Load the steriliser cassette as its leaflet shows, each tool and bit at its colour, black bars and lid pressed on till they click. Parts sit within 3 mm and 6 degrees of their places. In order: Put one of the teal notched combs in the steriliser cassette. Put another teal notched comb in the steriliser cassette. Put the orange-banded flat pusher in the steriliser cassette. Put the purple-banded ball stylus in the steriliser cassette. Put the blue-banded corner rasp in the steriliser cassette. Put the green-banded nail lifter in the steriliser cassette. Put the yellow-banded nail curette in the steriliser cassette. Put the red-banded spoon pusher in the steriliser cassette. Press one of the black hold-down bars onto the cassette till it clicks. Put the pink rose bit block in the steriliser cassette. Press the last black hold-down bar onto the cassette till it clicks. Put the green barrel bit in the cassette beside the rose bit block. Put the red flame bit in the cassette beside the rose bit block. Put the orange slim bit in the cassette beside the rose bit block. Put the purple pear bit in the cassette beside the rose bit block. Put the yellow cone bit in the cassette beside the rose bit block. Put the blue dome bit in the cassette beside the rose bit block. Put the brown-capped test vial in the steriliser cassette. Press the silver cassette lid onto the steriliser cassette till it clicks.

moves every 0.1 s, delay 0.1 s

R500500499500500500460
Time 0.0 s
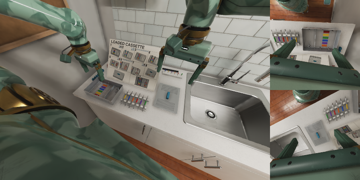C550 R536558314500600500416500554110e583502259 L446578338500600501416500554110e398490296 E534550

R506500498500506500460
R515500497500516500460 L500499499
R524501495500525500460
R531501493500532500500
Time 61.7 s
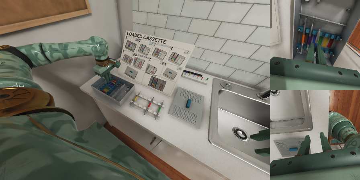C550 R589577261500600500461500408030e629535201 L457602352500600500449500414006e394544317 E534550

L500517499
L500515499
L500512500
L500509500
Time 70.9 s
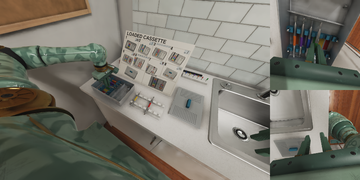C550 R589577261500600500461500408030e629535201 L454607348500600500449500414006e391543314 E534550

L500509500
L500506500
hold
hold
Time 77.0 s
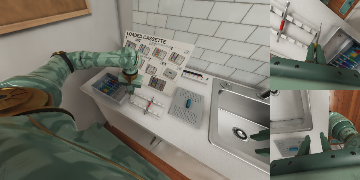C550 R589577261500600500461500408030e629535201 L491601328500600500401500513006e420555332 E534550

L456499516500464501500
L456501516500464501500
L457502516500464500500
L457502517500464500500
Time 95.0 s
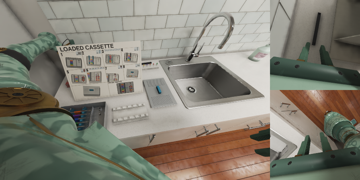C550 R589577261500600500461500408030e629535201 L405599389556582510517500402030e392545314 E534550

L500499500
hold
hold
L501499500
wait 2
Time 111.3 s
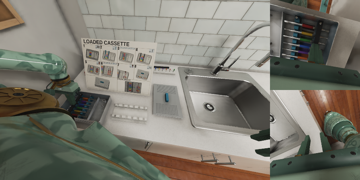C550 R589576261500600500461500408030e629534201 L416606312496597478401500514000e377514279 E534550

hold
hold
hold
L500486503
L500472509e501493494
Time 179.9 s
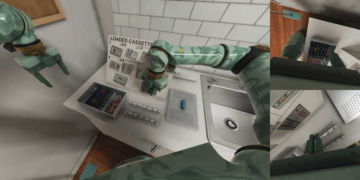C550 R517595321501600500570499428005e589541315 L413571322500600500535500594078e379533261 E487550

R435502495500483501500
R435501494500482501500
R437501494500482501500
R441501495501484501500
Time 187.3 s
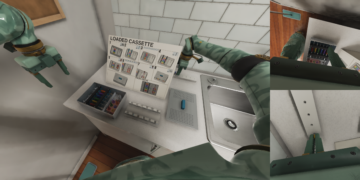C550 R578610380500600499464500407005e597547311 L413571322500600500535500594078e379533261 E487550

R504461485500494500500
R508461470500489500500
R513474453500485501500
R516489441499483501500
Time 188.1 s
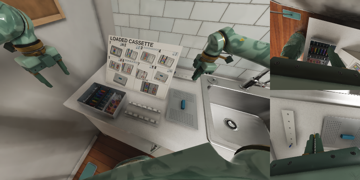C550 R586593345500600501501501400005e624538286 L413571322500600500535500594078e379533261 E487550

R461501454499483501500
R447502466499482500500
R440502475498482500500
R437502480499482501500e476500537
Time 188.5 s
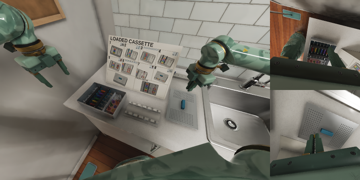C550 R569593327501600501527501404005e627539282 L413571322500600500535500594078e379533261 E487550

R436501484499482501500e469499542
R436501486500482501500e461501544
R436502486500482501500
R436502486500482501500
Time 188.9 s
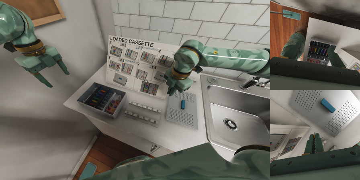C550 R542594320501600500552500415005e614539299 L413571322500600500535500594078e379533261 E487550

R436501487499483501500
R436501487499483501500
R436501486500482501500
R436501486500482501500
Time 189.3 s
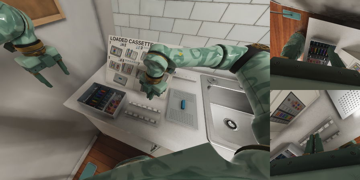C550 R515595314501600500572499431005e590540315 L413571322500600500535500594078e379533261 E487550

R435501486500482502500
R436501486500482502500
R438501486500483501500
R441501487500484501500
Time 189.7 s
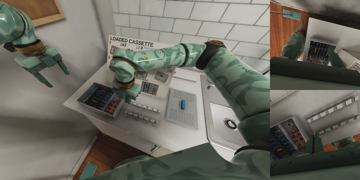C550 R487596308501600500588499453005e562541321 L413571322500600500535500594078e379533261 E487550

R452501489500489501500
R466501492
R482500496
R494500498
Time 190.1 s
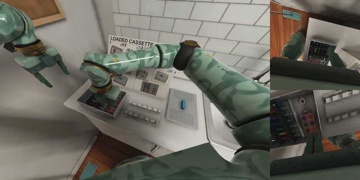C550 R470596304501600500593499464005e541540319 L413571322500600500535500594078e379533261 E487550

hold
hold
R500507499
R501515498
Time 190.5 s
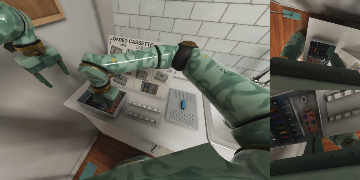C550 R469596304500600500593500464005e540540319 L413571322500600500535500594078e379533261 E487550

R501519498500500499500
R501520499
R500517499
R500514499
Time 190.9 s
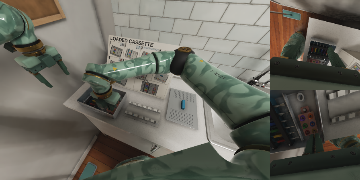C550 R469605304501600499593499464005e539545318 L413571322500600500535500594078e379533261 E487550

R500510500
R500508499
R500504499
hold
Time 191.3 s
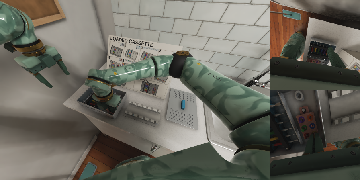C550 R469609304501600500593499464005e539548318 L413571322500600500535500594078e379533261 E487550

hold
R501499499500500500510
R501499499500500500508
R500499499
hold
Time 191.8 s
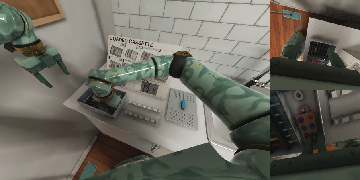C550 R469609304501600500593499464013e539548318 L413571322500600500535500594078e379533261 E487550

R500498500
R501486500500501500500
R505473500500503500500
R521468504500508500500
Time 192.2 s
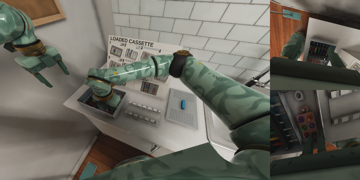C550 R469607304501600500593499463013e539546318 L413571322500600500535500594078e379533261 E487550

R539470509500514500500
R552477512500516500500
R558484513500517500500
R559488513499517499500
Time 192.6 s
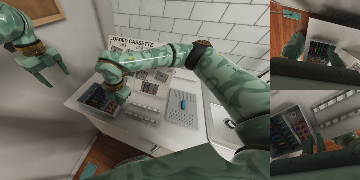C550 R481595306500600500587500450013e555540321 L413571322500600500535500594078e379533261 E487550

R559489513499517499500
R560489513500517499500
R561489513500516499500
R561489512500516499500
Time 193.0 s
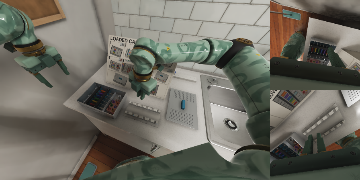C550 R509589313500600500569500428013e582538318 L413571322500600500535500594078e379533261 E487550

R562489513500517499500
R562490514500517499500
R561491515500517499500
R560493520500517499500
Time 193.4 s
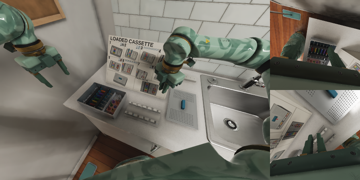C550 R536585320500600500549500413013e607536305 L413571322500600500535500594078e379533261 E487550

R558497525500517499500
R555500531500517499500
R552503536500517499500
R548506541500517499500
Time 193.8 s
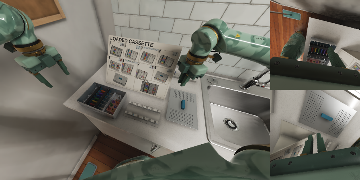C550 R557583329499600500529500404013e621536291 L413571322500600500535500594078e379533261 E487550

R545509544500517499500
R540512546501517499500
R534514549501517499500
R521517553501517499500
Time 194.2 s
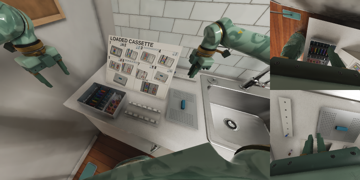C550 R579586349499600499500499400013e621537291 L413571322500600500535500594078e379533261 E487550

R505520555501516499500e466504536
R487522552501516499500
R474522546502515499500
R472518534502511499500
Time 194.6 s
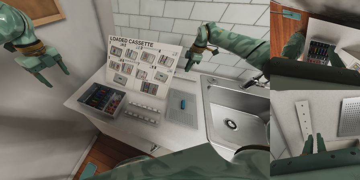C550 R581594372499600499476498403013e607539305 L412571322500600500535500594078e379533261 E487550

R477512522501507499500
R488506510501504499500
R496502503
hold
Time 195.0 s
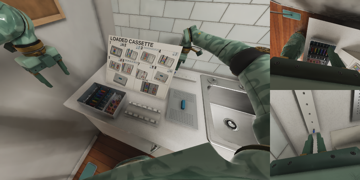C550 R572600383499600499464499407013e593542313 L413571322500600500535500594078e379533261 E487550

hold
R500510501500500500503
R500519501
R500519500
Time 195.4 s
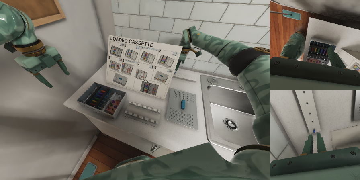C550 R572602383500600500464500407015e592543314 L413571322500600500535500594078e379533261 E487550

R500515500501500500500
R500512500
R500509499
hold
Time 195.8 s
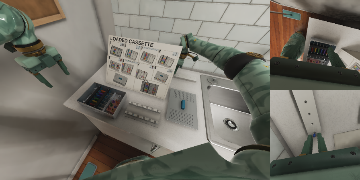C550 R572609383500600500464500407016e591547314 L413571322500600500535500594078e379533261 E487550

hold
hold
R500499500500500500485
R500500500
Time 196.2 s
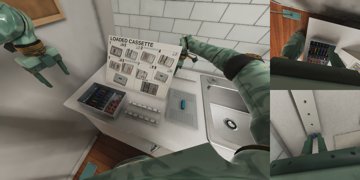C550 R572610383500600500464500407016e591547314 L413571322500600500535500594078e379533261 E487550

hold
hold
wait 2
R500486499
R501471499
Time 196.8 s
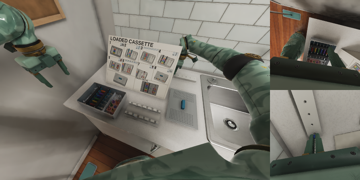C550 R572610383500600500464500407005e591547314 L413571322500600500535500594078e379533261 E487550

R504458494
R508452485500498500500
R514455471500492500500
R518464458499485500500
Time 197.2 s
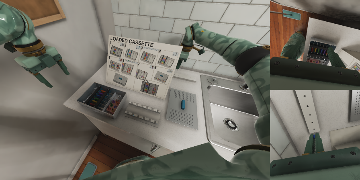C550 R574594380500600501465501406005e597539311 L413571322500600500535500594078e379533261 E487550

R512474448498482500500
R501482442498482500500
R491487440499482500500
R483491441499482501500
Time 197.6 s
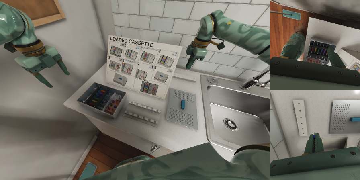C550 R578582360500600501489501401005e615534297 L412571322500600500535500594078e379533261 E487550

R472496447498482501500
R461500454498482500500
R451504462498481500500
R446506469499481500500
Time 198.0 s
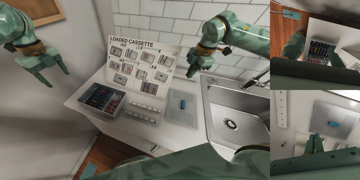C550 R567580337500600501516501401005e621534290 L412571322500600500535500594078e379533261 E487550

R443508475499482501500e475498528
R441509479499482501500
R440510482500482501500
R440511484500481501500
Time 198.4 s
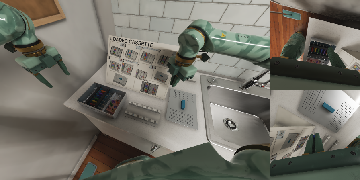C550 R543583326501600500542500409005e611534302 L412571323500600500535500594078e379533261 E487550

R439512486499481501500
R439512487499482501500
R439512488500482501500
R439511488500482501500
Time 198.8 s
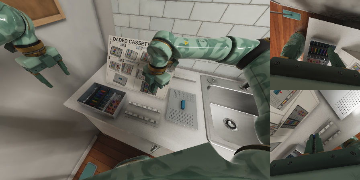C550 R517588319501600500565499424005e589536315 L412571322500600500535500594078e379533261 E487550

R439511487500481501500
R439512487500481502500
R441511487500482502500
R445510488500484501500
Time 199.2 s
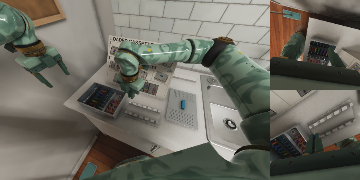C550 R492593314501600500584499445005e563538321 L413571322500600500535500594078e379533261 E487550

R455509490500487501500
R468506493501491501500
R484503496501495501500
R495501498
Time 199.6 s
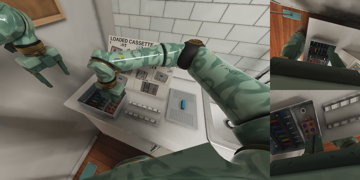C550 R473597310501600500593499462005e544540320 L413571322500600500535500594078e379533261 E487550

R499500499
hold
R500501499
R500507499
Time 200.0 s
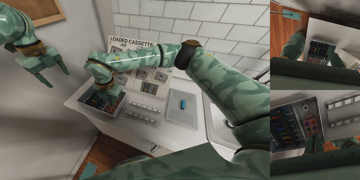C550 R471597310500600501593500464005e543540319 L413571322500600500535500594078e379533261 E487550

R501513499
R501516499
R500518500
R500517500
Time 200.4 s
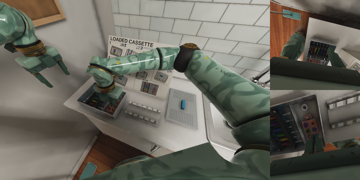C550 R471602309500600500593500464005e543543319 L413571322500600500535500594078e379533261 E487550

R500514499
R500510499
R500507499500500501500
R500503499
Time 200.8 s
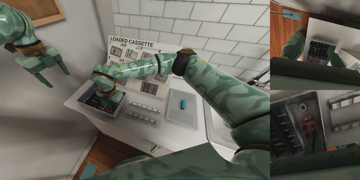C550 R471609309500600501593500464005e542547319 L412571322500600500535500594078e379533261 E487550

hold
R500500499
hold
R500500499500500500510
R500499499500500500508
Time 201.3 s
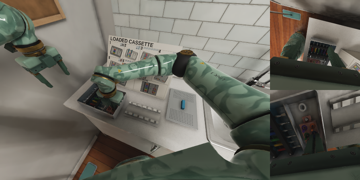C550 R471610310500600501593501464005e543547319 L412571322500600500535500594078e379533261 E487550

R501497499
R501485500
R505473502
R522469506
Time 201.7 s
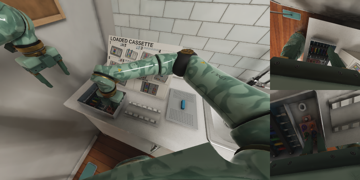C550 R471607309500600501593501464013e543546319 L413571322500600500535500594078e379533261 E487550

R540471510500499499515
R551479514502494499500
R556487516504488498500
R558491517505483498500
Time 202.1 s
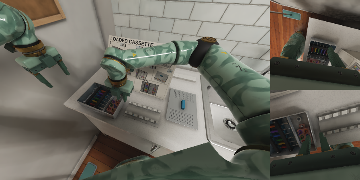C550 R486595314500600502595501467028e558537321 L412571322500600500535500594078e379533261 E487550

R559491517506481498500
R561491517506480498500
R561491517506480498500
R561491518507480499500
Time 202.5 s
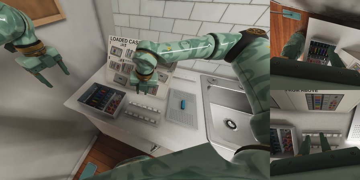C550 R511591322500599511600501494028e584531317 L412571322500600500535500594078e379533261 E487550

R561491517507480500500
R562490516506480500500
R562490515506480500500
R562491514506480501500
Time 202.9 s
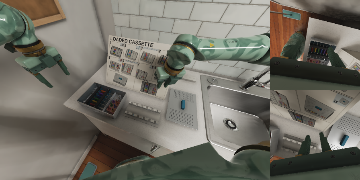C550 R537587330494598520597501524028e611529301 L412571322500600500535500594078e379533261 E487550

R562492514506480502500
R559493518506481502500
R554497525506481502500
R539505536505480503500
